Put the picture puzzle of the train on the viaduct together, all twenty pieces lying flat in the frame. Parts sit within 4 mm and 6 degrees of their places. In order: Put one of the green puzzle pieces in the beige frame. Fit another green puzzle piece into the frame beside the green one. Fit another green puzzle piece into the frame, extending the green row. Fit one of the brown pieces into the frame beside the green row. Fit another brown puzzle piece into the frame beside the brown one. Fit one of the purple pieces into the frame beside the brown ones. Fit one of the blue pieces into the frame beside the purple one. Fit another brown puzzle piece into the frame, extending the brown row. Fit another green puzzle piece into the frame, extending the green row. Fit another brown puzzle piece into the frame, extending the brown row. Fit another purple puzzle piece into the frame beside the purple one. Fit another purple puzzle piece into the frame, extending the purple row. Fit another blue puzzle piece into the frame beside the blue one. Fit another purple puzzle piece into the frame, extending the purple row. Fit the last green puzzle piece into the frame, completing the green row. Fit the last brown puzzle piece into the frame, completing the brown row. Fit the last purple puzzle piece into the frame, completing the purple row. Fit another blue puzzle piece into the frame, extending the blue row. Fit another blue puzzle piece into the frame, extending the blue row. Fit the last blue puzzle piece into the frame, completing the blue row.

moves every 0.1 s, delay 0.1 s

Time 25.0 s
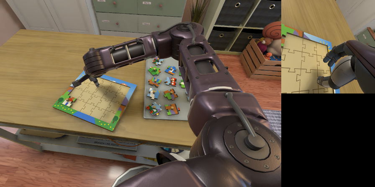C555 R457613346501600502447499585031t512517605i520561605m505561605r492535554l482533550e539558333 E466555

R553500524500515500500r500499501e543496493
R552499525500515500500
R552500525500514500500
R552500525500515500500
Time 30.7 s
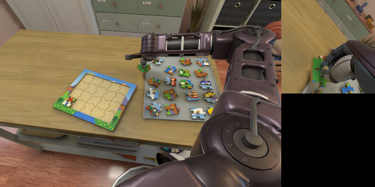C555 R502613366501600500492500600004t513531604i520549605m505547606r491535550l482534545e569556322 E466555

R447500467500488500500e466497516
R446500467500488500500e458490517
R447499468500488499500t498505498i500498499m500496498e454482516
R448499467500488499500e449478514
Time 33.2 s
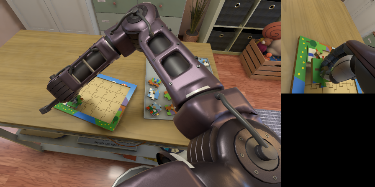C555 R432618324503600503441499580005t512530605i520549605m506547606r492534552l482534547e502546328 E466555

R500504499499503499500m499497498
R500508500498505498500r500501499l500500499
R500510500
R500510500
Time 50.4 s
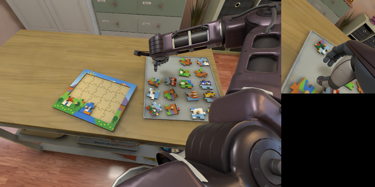C555 R522613368500600500533500594030t513518604i520561605m506561606r491533556l482533550e571542321 E466555

R552499531501515499500
R551499532500515499500
R550500532500515500500
R547502530500514500500
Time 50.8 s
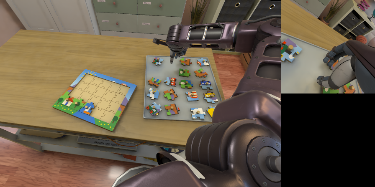C555 R544613381500600500551500586030t513518604i520561605m506561606r491533556l482533550e578546316 E466555

R544505527501513500500
R535509522501510500500
R526511516501508500500
R515511509500506499500
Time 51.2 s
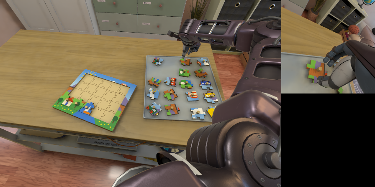C555 R561617392499600500566501575030t513518604i520561605m506561606r491533556l482533550e577548317 E466555

R507509504500504499500
R501506501e499506502
hold
hold
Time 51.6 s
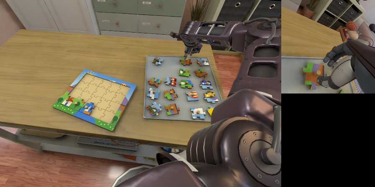C555 R564619393500600500568500573030t513518604i520561605m506561606r491533556l482533550e575549318 E466555

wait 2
R499499499
hold
R499498499
hold
R499499499
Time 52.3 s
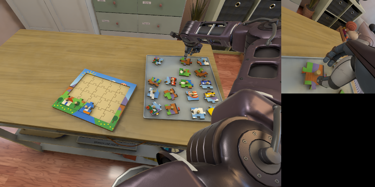C555 R563618393500600500568500573030t513518604i520561605m506561606r491533556l482533550e576549318 E466555

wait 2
R499504499t500505500i500496500m500494500
R499510499
R499514499i500496500m500494500
R500515499t500504500i500496500m500494499
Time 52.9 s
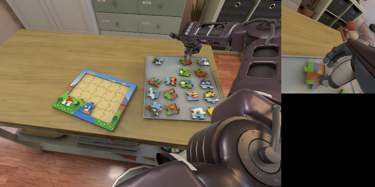C555 R563620393500600500568500573024t513521604i520558605m506556606r491533556l482533550e575550319 E466555

R499512499t500504500i500496500m500494500
R499508499i500496500m500494500
Rt500504500i500495500
Rt500504500i500495500
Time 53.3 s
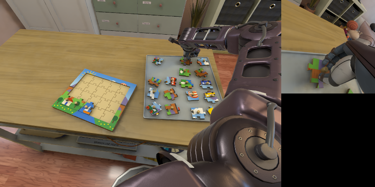C555 R563626393500600500568500573013t513526604i520553605m506549605r491533556l482533550e573551320 E466555

R500500499t500504500i500495500
Ri500498500
Rt500504499m499497499r500500499
R500499499t500505498i499499499m499496498r500500497l500500498
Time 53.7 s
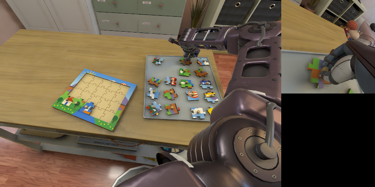C555 R563626393500600500568500573007t513528605i520548605m506548606r491533556l482533550e573552320 E466555

R500496499t500506498i499497499m499495498
R499492499l500500498
R499485499m500496499r500500498l500500498
R499480499r500500498
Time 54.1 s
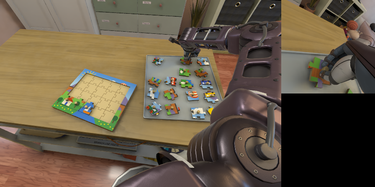C555 R563625393500600500568500573005t513530604i519548605m505546605r491533553l482533548e574551319 E466555

R499480499l500500498
R500484499
R500490499t499505499r500501499l500501499
hold
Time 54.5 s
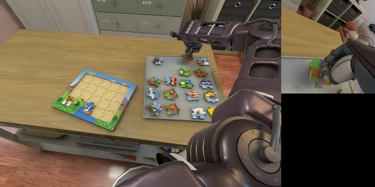C555 R563617393500600500568500573005t513529604i519547605m505546605r492533551l482533545e576549318 E466555

hold
hold
R497496498500499500500
R494492497500497500500
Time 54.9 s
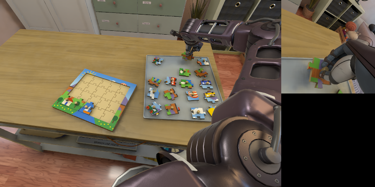C555 R563617393500600500568500573005t513529604i519547605m505546605r492534550l482534545e576549318 E466555

R485490493500494500500
R475490489500492500500
R463492485500488500500
R454494482500485500500
